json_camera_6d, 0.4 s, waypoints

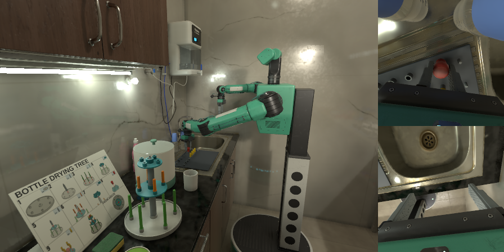R 299 -134 1908, 2 97 23, 35 -22 91, 110. L -8 189 1692, 2 97 23, 76 -16 63, 30. Base. Camera 609, -2 -97 -23
{"right": {"position": [0.299, -0.134, 1.908], "rotation": [-0.938, -0.065, 0.341, 0.346, -0.220, 0.912], "gripper": 0.110}, "left": {"position": [-0.008, 0.189, 1.692], "rotation": [-0.650, -0.165, 0.742, 0.760, -0.161, 0.630], "gripper": 0.030}, "base": [0.000, 0.000, 0.000]}

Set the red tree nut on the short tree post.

{"right": {"position": [0.299, -0.134, 1.908], "rotation": [-0.938, -0.065, 0.341, 0.346, -0.220, 0.912], "gripper": 0.110}, "left": {"position": [-0.008, 0.189, 1.690], "rotation": [-0.649, -0.165, 0.742, 0.760, -0.161, 0.629], "gripper": 0.000}, "base": [0.000, 0.000, 0.000]}
